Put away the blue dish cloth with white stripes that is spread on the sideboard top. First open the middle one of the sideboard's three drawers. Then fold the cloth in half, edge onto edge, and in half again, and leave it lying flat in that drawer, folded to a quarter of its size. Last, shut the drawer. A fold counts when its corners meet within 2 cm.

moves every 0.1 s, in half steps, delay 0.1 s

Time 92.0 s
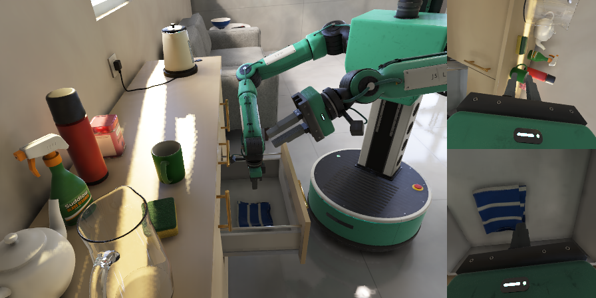C534 R515718490499600500499500600000e518623575 L517592387412546484455411492020e659559402

hold
R502498500
R502498500500500500500
R502498500
R502494500
R510476503
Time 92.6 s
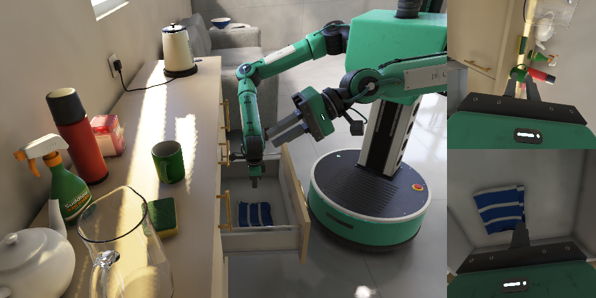C534 R515717490500600500501500600000e518623575 L517592387412546484455411492020e659559402

R515450508500500502500
R525422511500500504500
R533402513502500504500e486456523
R541394514502500504500e486452521
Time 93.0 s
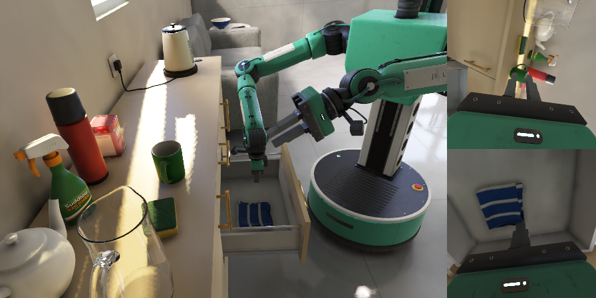C534 R518708491498600500501500600000e517620579 L517592387412546484455411492020e659559402

R547398513501500506500e490460517
R565416512501500510500e493472505
R586434508501500514500e495482487
R600462506500500516500e499500468
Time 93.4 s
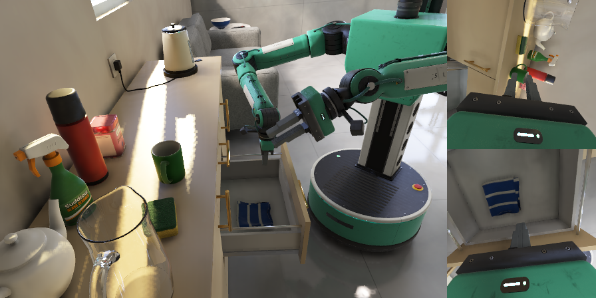C534 R528688494493600500501500600000e514611583 L517592387412546484455411492020e659559402

R606484503500500516500e503514448
R610496501502500518500e505522430
R611502499502500520500
R600520500500500520500
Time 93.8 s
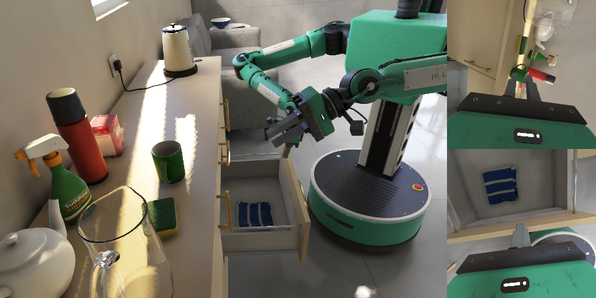C534 R552683494478598500501500600000e515614568 L517592387412546484455411492020e659559402

R586544501500500520500
R550574501500500518500
R514596501500500516500e528552465
R480590502500500516500e517536488
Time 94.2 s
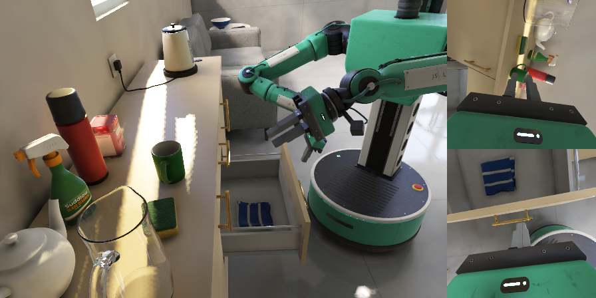C534 R567695494464593501501500600000e521626556 L517592387412546484455411492020e659559402

R462568500499500514500e508518499
R454536501499500512500e499504510
R448512501499500510500e492490515
R430500501501500514500
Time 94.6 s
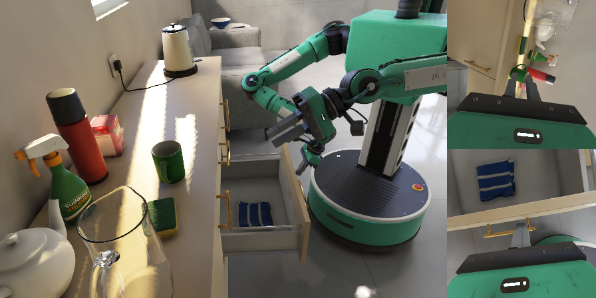C534 R559707494455589500501500600000e522628557 L517592387412546484455411492020e659559402

R403500502500500520500
R379500500500500524500
R369500501499500526500e484468522
R367500501499500526500
